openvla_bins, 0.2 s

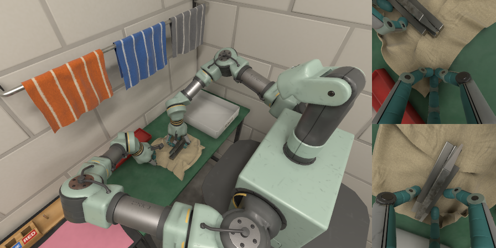R -37 95 1008, 3 70 72, -82 -39 41, 47, tips 0 -37 146, 24 16 144, -24 16 144. L -157 167 943, 27 42 87, 64 60 -49, 4, tips 0 10 146, 9 -5 147, -8 -5 147. Base. Camera 1625, -3 -70 -72

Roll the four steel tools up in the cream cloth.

129 128 127 128 128 128 120 128 128 128 129 128 128 127 128 128 128 128 128 128 128 128 25 128 128 128 128 128 128 128 128 128 128 128 128
